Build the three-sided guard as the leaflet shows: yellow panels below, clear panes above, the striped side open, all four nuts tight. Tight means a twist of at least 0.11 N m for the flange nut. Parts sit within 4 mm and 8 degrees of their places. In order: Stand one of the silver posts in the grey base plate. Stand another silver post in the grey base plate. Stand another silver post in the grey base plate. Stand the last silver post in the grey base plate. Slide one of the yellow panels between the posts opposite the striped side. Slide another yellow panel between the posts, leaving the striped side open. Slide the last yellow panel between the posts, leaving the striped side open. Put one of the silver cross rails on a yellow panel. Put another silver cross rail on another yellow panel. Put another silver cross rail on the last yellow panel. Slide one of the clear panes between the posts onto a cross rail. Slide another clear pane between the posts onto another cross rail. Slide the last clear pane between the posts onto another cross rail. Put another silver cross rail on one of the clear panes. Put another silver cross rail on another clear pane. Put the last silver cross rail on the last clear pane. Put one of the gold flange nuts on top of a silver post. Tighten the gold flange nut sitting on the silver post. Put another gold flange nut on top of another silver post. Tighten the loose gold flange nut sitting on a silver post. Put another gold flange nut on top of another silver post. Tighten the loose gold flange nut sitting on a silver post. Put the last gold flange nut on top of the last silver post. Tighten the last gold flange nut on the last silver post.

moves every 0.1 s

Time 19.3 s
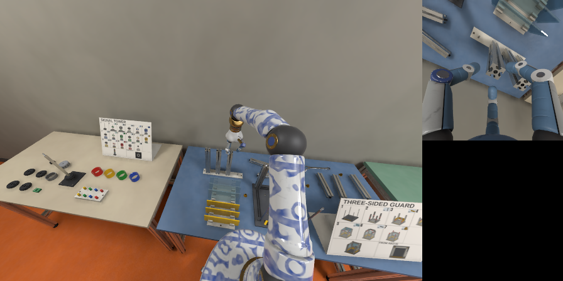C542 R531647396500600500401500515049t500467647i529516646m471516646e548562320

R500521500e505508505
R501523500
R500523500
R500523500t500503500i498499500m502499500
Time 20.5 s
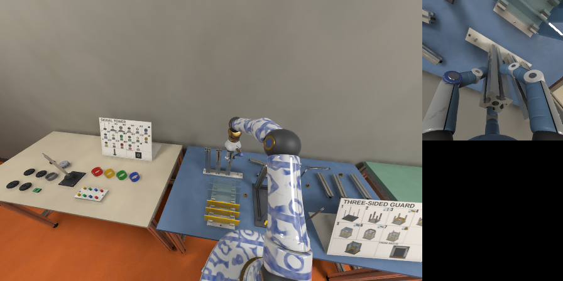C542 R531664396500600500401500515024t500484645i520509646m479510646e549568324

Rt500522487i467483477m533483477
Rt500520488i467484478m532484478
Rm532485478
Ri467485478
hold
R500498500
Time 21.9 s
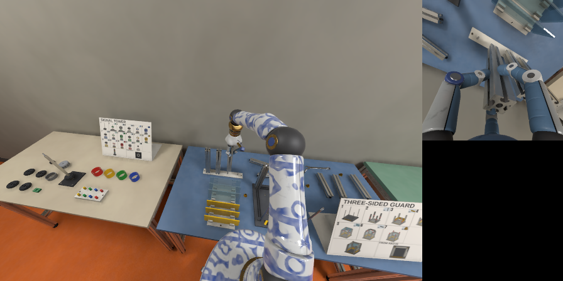C542 R531653396500600500401500515017t500488643i518506645m482507645e549564322

hold
hold
R508490500
R518480501
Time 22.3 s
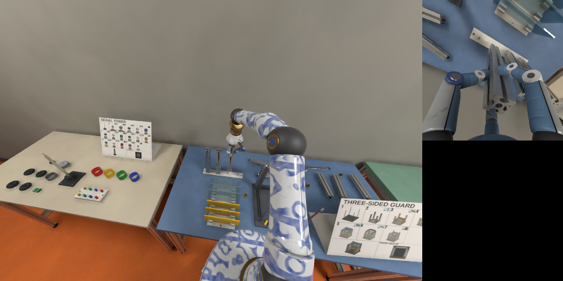C542 R533651396500600500401500515017t500489643i518507645m482507645e550563321

R531473502500500501500
R540471503t500515491i468489479m532490480
R546472503
R547473503
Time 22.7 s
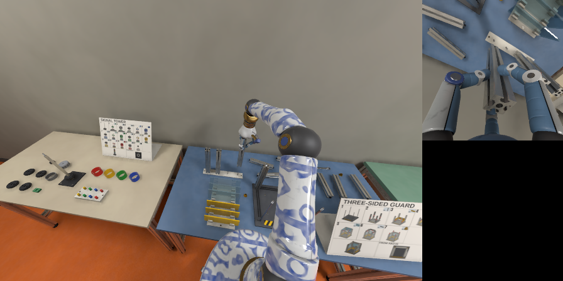C542 R550639398499600500401499515017t500489643i518507645m482507645e556561318

R547472502
R546472501
R546472499
R546472496500501500500
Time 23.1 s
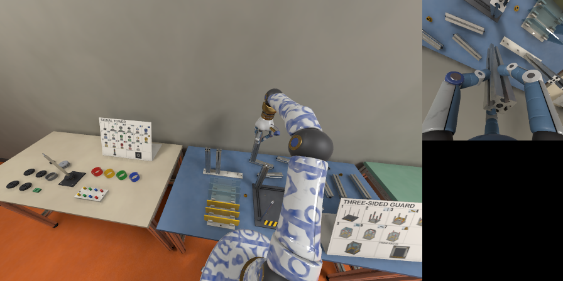C542 R570628398499600500401499515017t500489643i518507645m482507645e563562317

R545472492
R545472488500500500500t500514492i467489478m533491479
R543471484
R542471480
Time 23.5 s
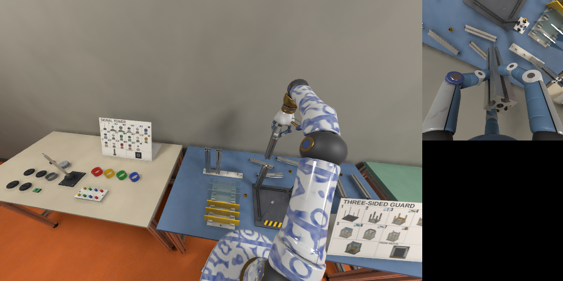C542 R589616392498600500401498516017t500489643i518507645m482507645e570562314

R540472476
R538473474
R537473471
R536473468
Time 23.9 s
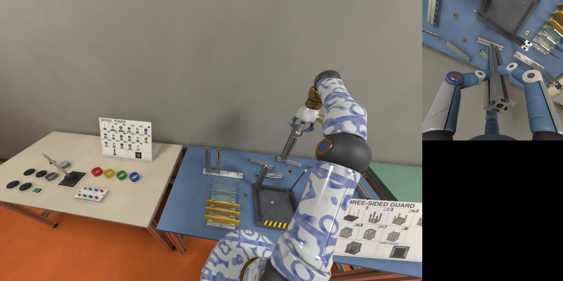C542 R605605381498600500401498516017t500489643i518507645m482507645e575559308

R535473467
R535475467t500513493i467490478
R535479467
R533486468499500501500
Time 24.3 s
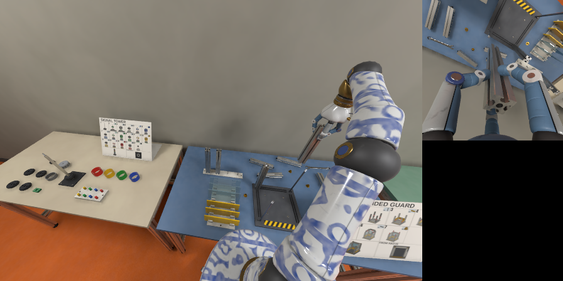C542 R620595367498600500401498516017t500489643i518507645m482507645e580555300

R525499475
R514510486
R505511494t500511494i467491479m533492480
R501506499
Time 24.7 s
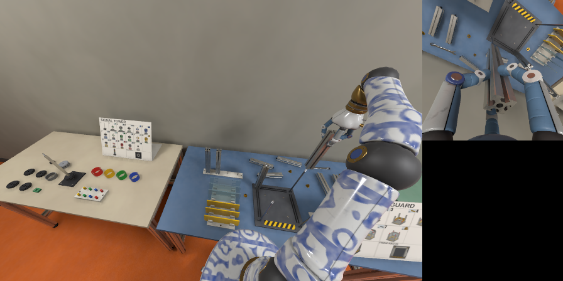C542 R626599361497600500401497516017t500489643i518507645m482508645e583554296

R500503500
R500502500
R500501499t500510494i468491479m532493480
R500500499
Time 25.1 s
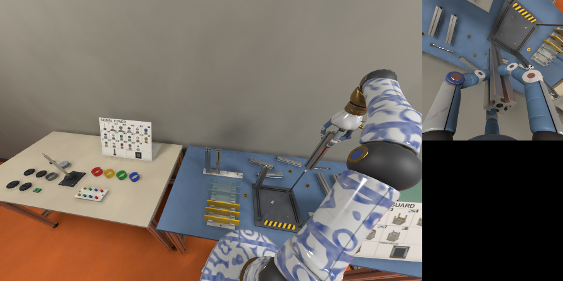C542 R626600361497600499401498516017t500489643i518507645m482508645e583554295

R500500500
R500500500
hold
hold
hold
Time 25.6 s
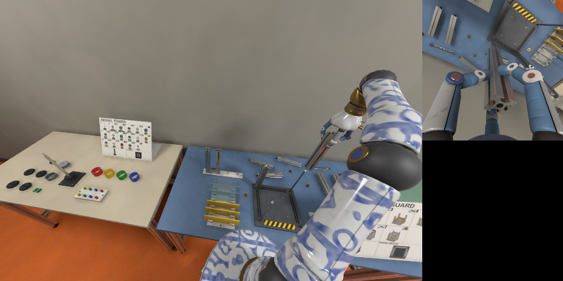C542 R626600361498600499401498516017t500489643i518507645m482508645e583554295

R499500500t500509495i467492479
R498502500500501500500
R498503500
R500503500
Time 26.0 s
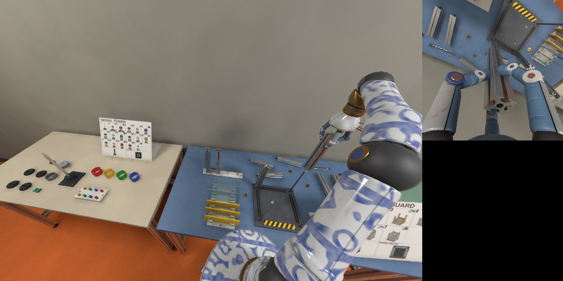C542 R625602362498600499401498517017t500489643i518508645m482508645e583553295

R500503500
R499503500
R499502500
R499502499t500508496m533493480
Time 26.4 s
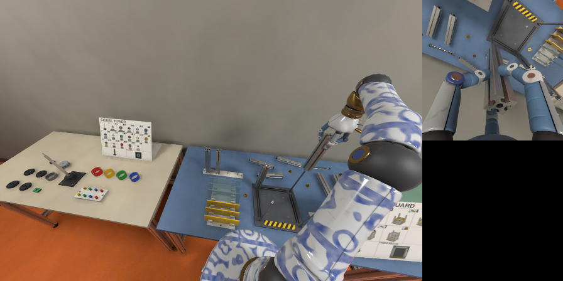C542 R625603362498600499401498517017t500489643i518508645m482508645e583553294

hold
hold
hold
R500508500t500507496i467493480m532494481
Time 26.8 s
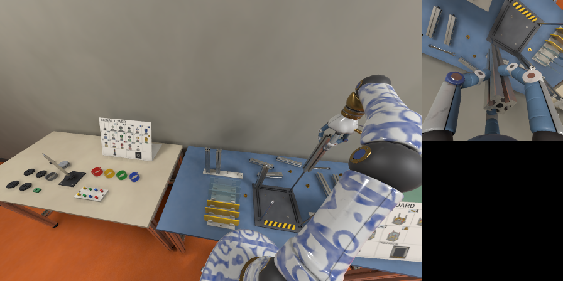C542 R625604362498600500401498517017t500489643i518508645m482508645e583553294

R501519500501500500500
R501528499
R500531499501500501500t500506497i468493480
R500533499
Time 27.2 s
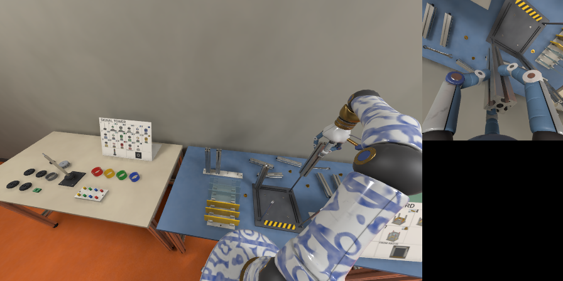C542 R625617361497600500401497517017t500489643i518508645m482508645e584552292

R500534499m532495481
R500534500
R500534500
R500534500e508506500
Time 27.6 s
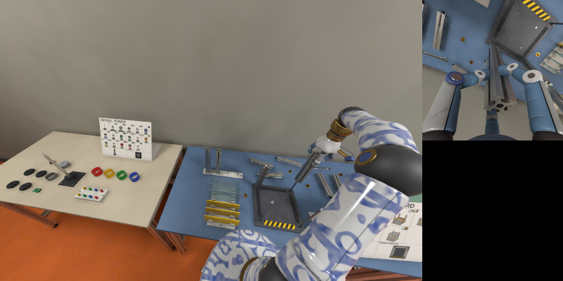C542 R625632361497600500401497517017t500489643i518508645m482508645e585554293

R500534499t500505497i467493480
R500534499
R499533500
R499533500i467493479m533495480
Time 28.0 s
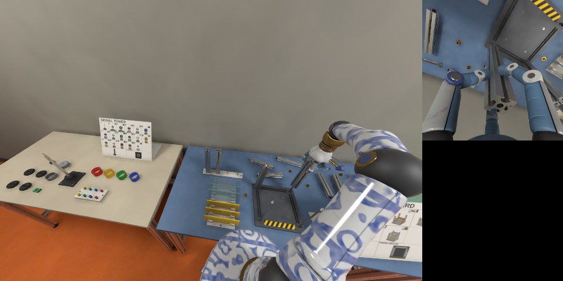C542 R625648361497600500401497516017t500489643i518508645m482508645e589557294

R500532500t500506497i466493479
R500528500i466493478m534494479
R500522500
R499516500
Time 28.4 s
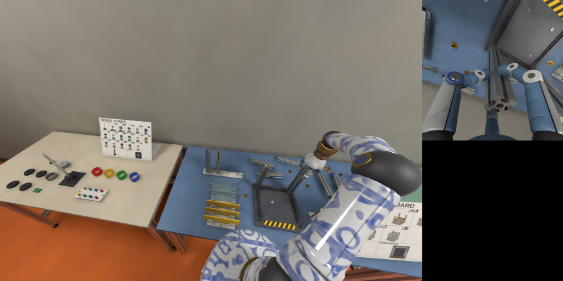C542 R625659361497600501401497516017t500489643i518508645m482508645e592561296

R500511500
R500508500
R500506500
R500503500t500505497
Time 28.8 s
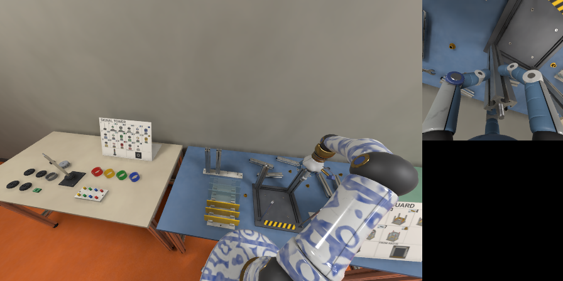C542 R625663361497600501401497516017t500489643i518508645m482508645e592563297

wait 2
Rt500503499i482494491m518495491
Rt500500501i499500500m501500500
Rt500499500i500501500m499500500
R500500500t500499500i501501500m499501500
Rt500498500i501501500m499501500
Rt500497500i501502500m499502500
Rt500486501i507507500m493506500
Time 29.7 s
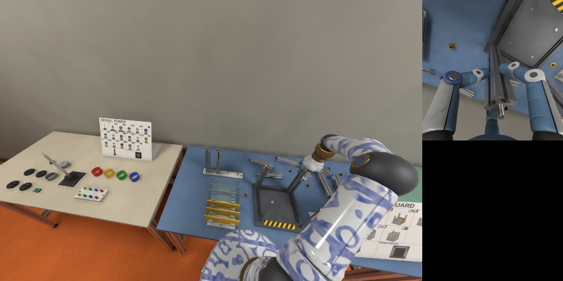C542 R625663361497600501401497516025t500485644i522509646m479509645e593563297

R500498500t500483502i511511500m488510500
R500489500t500485502i511510501m489509501
R500476500t500495502i502503501m498503501
R498461500t500497501i499500501m501500501
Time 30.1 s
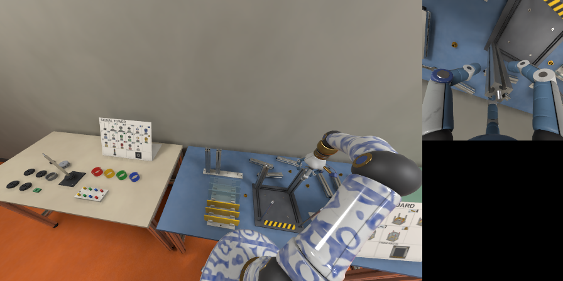C542 R625656361497600501401497516052t500469646i531518646m469518646e591561296

R494450501i497498500m503498500
R481449506t500498500
R466456512
R452471516499500499500
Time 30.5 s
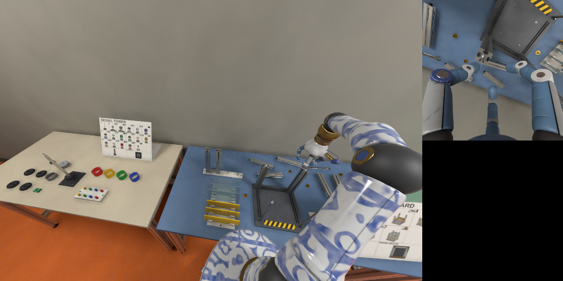C542 R615636365498600501401497517050t500467647i529517646m471516646e584553293

R444485518
R441495520
R442501520
R442505519
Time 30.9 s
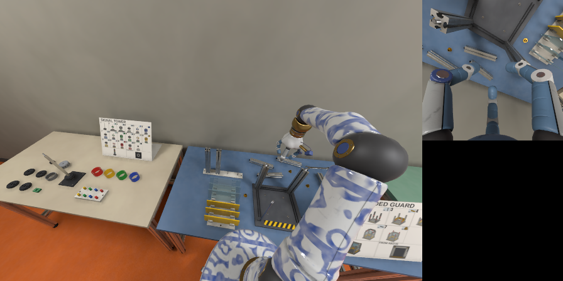C542 R590634373499600501401498517050t500467647i529517646m471516646e573549296

R441506519500499500500
R441506519
R441506520
R441506520
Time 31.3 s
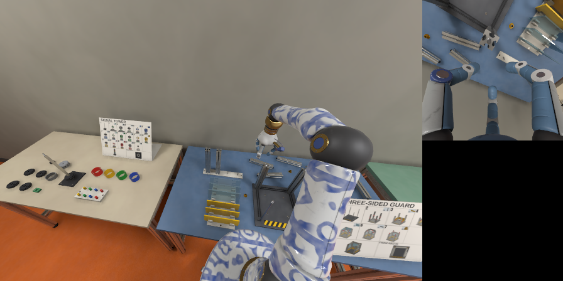C542 R565637382499600500401499516050t500467647i529517646m471516646e565549303

R441506519500500500500
R440506519
R440506520
R441507520
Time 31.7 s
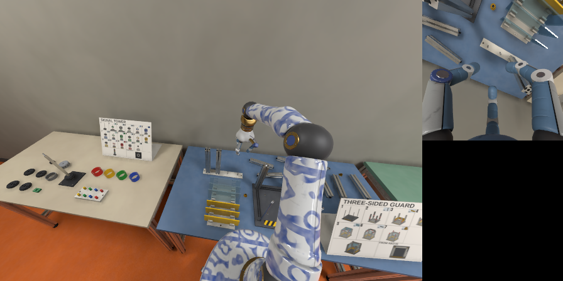C542 R540640390499600500401499516050t500467647i529517646m471516646e555554312

R442507519501499500500
R445507518
R450508517
R463510512500500500500
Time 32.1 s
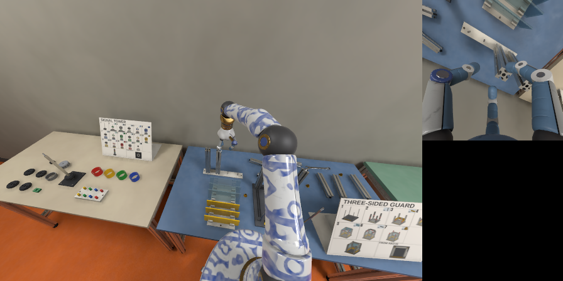C542 R517643397500600500401500515050t500467647i529517646m471516646e543562321

R477511507
R489507504
hold
R500500500501500500500
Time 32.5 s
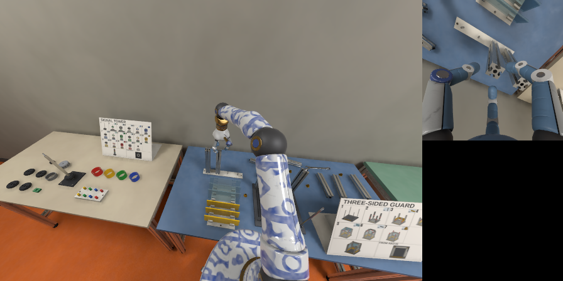C542 R513646399500600500401500515050t500467647i529517646m471516646e539566324

hold
hold
R501508500
R501516500
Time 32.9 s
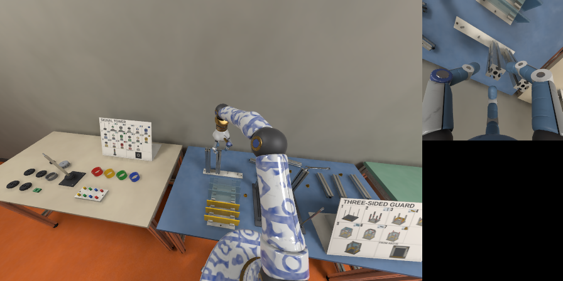C542 R513648399500600501401500515050t500467647i529517646m471516646e539566324

R501522500
R500523500
R500523500500500501500
R500523500t500503500i498499500m502499500
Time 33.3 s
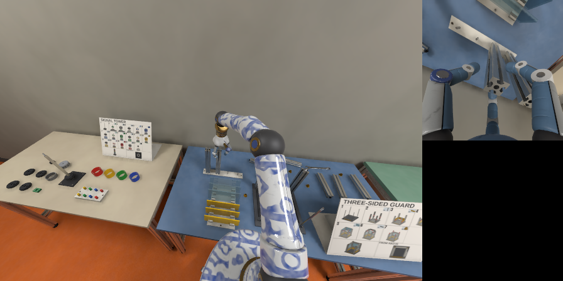C542 R513658399499600500401499515049t500467647i529517646m471516646e540569326

R500521500t500508500i493496500m507496500
R500517500t500512500i490494500m510494500
R500509500t500512500i490494500m510494500
Rt500502500i498499500m502499500
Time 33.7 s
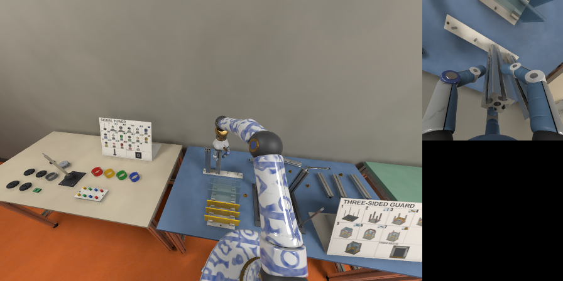C542 R513664399499600500401499515029t500480647i522511647m479511647e540572327

R500500499t500505497i491496496m508496496
Rt500512493i480490489m520490489
Rt500522487i470484479m530484479
Rt500519489i469485479m531485479
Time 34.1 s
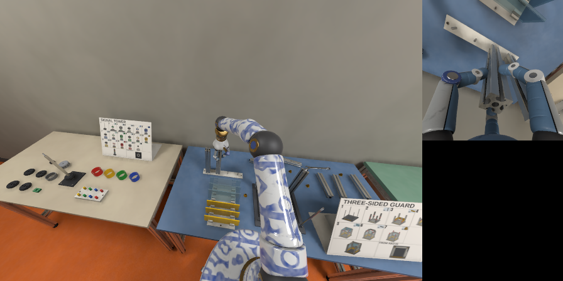C542 R513664399499600500401499515022t500485643i520508645m480508645e540572327

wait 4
Rm531487480
R500497500
R500492500
R500486500
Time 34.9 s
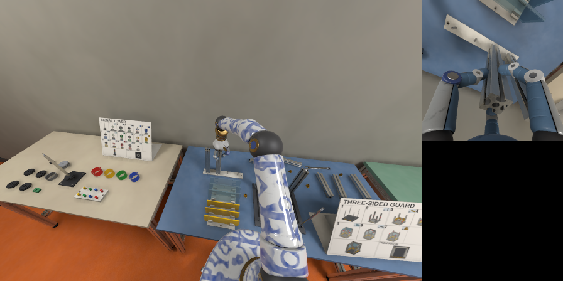C542 R513663399499600500401499515022t500485643i520508645m480508645e540572327

R501482500
R501480500
R500481499
R500483500i469487480e503496498
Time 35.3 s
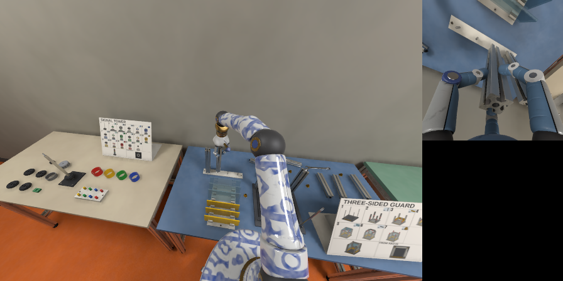C542 R513656399499600500401499515022t500485643i520508645m480508645e540569325

R500489500
hold
R500499499
hold
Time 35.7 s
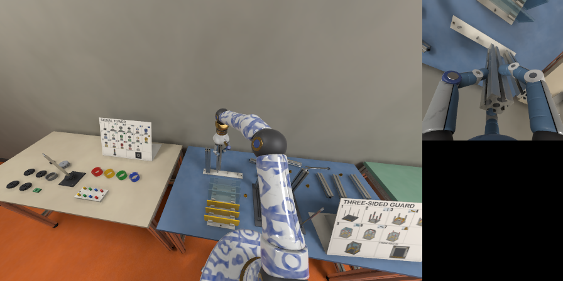C542 R513654399499600500401499515022t500485643i520509645m480508645e541569325

R501497499
R503487495
R507476490t500516491i468487480m532488480
R514467479
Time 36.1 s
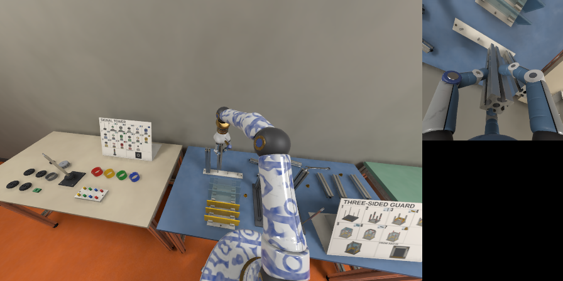C542 R515649397499600500401499515022t500485643i520509645m480508645e542565323

R520464470
R525465464
R527467462
R527470461
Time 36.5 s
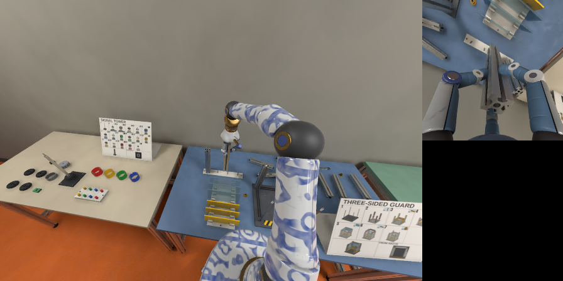C542 R524635383499600501401499515022t500486643i520509645m480509645e548549308

R527471460
R527471460i468488479m532487479
R527470460
R528470460
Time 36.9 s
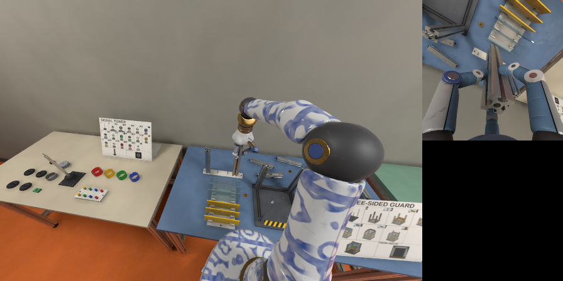C542 R536623366499600501401499515022t500486643i520509645m480509645e550538288

R528471460
R527471460
R527471461
R528470461
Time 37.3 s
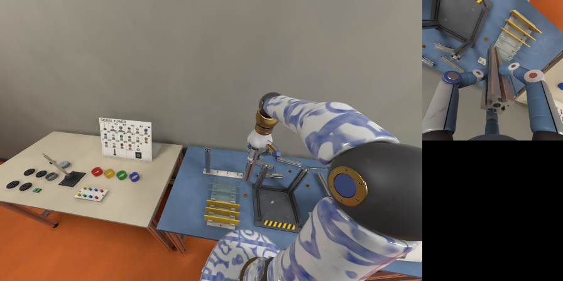C542 R547611350499600501401499515022t500486643i520509645m480509645e545531269

R528471461499499500500
R527471460
R527472460
R528475460t500514492i467488479m533488479
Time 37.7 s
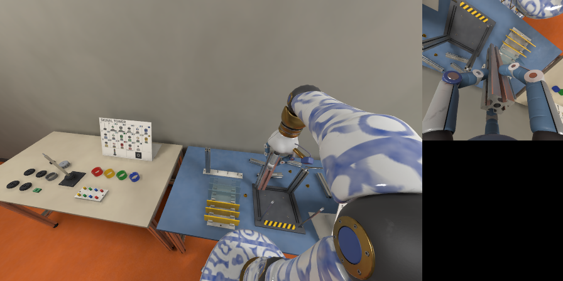C542 R559599333499600501401499515022t500486643i520509645m480509645e536530254

R528482461
R521496470
R513509482
R506511493
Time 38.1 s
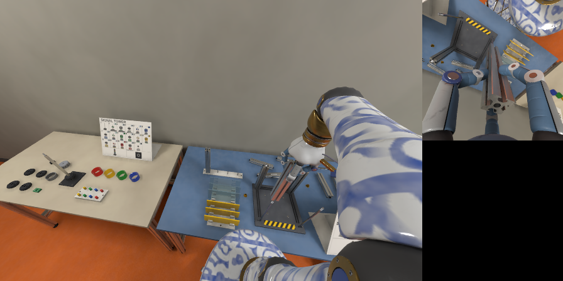C542 R567597320499600501401498515022t500486643i520509645m480509645e531531247

R502506498
R501503500
R501502500
R500501500
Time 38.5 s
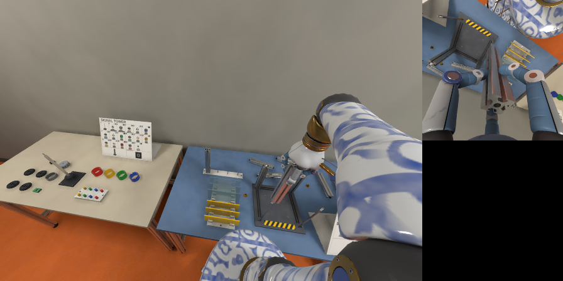C542 R568600320499600500401499515022t500486643i520509645m480509645e531531247

R500500500
R500500500i466488478m533488478
R500500500
hold
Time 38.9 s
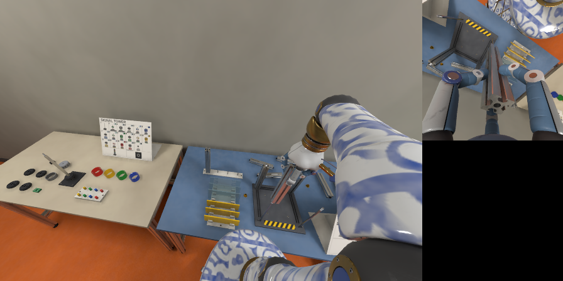C542 R568600320499600500401499515022t500486643i520509645m480509645e531531247

hold
hold
R499500500
R498502500t500513493m534488478
R499503499
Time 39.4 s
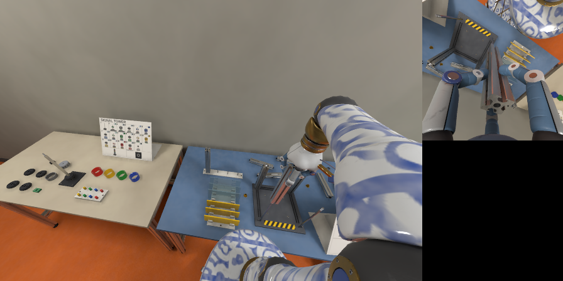C542 R567601320499600500401499515022t500486643i520509645m480509645e531531247

R500502499
R500503500
R499503500
R499503500
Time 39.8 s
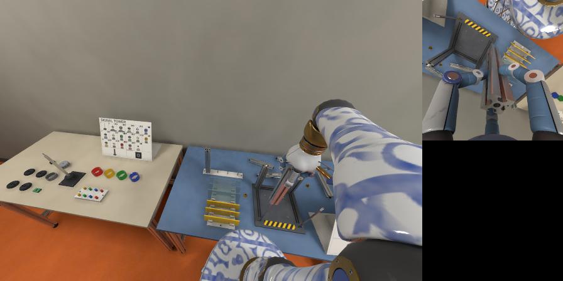C542 R567603319499600500401499515022t500486643i520509645m480509645e531531247

R499502500
R500501500
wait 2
Ri465488477m534488477
R500500500
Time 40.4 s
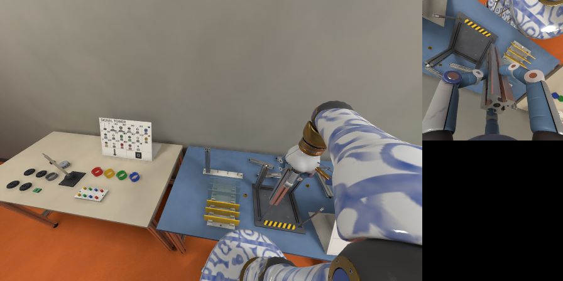C542 R567604319499600500401499515022t500486643i520509645m480509645e531531247

R500508500
R501518500
R502527500
R502532500499500501500t500512494
